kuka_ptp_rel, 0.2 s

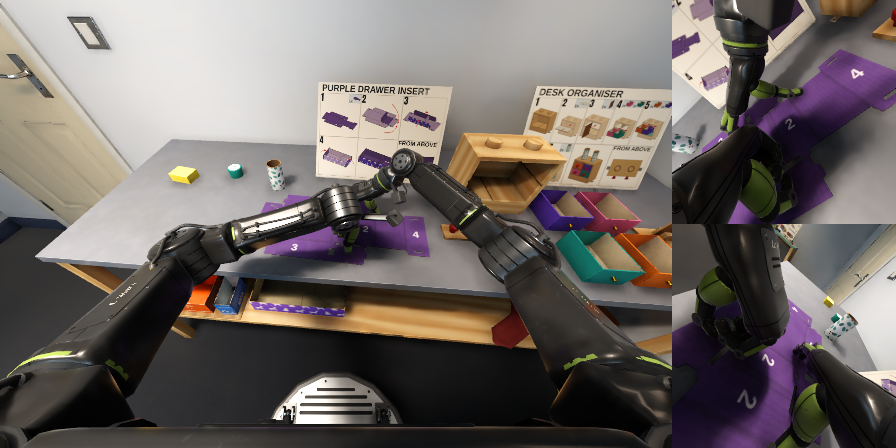R joints 65 21 -58 61 90 -72 -53, 574 -61 -3, -1 4 -100, 14 99 4, 96, tips 15 -37 106, 21 130 107, 4 131 108, -12 131 104, -31 125 83. L joints 64 12 -73 99 40 -93 68, 465 -37 7, -16 2 -99, -98 14 16, 0, tips 17 -30 106, 19 -31 83, 6 -43 74, -10 -40 67, -21 -39 60. Torso joints 312. Base. Head 0 48. Camera 102 -1 498, 67 0 -74, 0 -100 0

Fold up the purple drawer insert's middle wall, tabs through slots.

R: PTP_REL {A1 -0.73, A2 -0.67, A3 -0.04, A4 -1.71, A5 -0.12, A6 0.67, A7 -1.54}
L: PTP_REL {A1 -0.75, A2 -0.12, A3 -0.50, A4 -1.31, A5 -0.76, A6 1.40, A7 -0.44}
